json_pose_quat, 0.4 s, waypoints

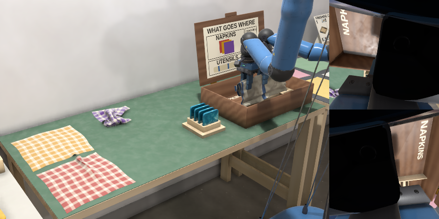R 427 -49 961, -2 0 -100, 100 0 -2, 21. L 427 64 962, -2 1 -100, -100 0 2, 23. Base. Camera -808 1427 1678, 74 -53 -42, -58 -81 -1
{"right": {"position": [0.427, -0.049, 0.961], "rotation": [0.009, -0.706, -0.708, 0.006], "gripper": 0.021}, "left": {"position": [0.427, 0.064, 0.962], "rotation": [0.006, 0.708, -0.706, -0.010], "gripper": 0.023}, "base": [0.000, 0.000, 0.000]}

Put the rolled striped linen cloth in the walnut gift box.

{"right": {"position": [0.427, -0.051, 0.885], "rotation": [0.028, -0.706, -0.707, 0.027], "gripper": 0.018}, "left": {"position": [0.428, 0.062, 0.886], "rotation": [0.026, 0.707, -0.707, -0.025], "gripper": 0.019}}
